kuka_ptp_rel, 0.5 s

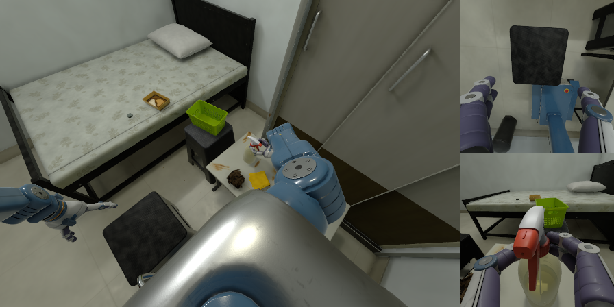R joints 46 43 51 136 -95 -68, 415 -553 681, 96 17 -23, 18 -98 0, 28, tips 0 -22 145, 12 23 146, -12 23 146. L joints 125 0 97 0 -27 90, 546 225 855, 0 0 -100, 0 -100 0, 126, tips 0 75 145, 12 -74 147, -12 -74 147. Torso joints 741. Camera 128 -49 1488, 36 -38 -85, -71 -71 1

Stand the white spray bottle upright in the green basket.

R: PTP_REL {A1 14.93, A2 8.26, A3 15.14, A4 -13.24, A5 0.89, A6 -7.00}
R: GRIP(12.8)
L: PTP_REL {A1 0.04, A2 0.03, A3 0.09, A4 -0.02, A5 0.07, A6 -0.01}
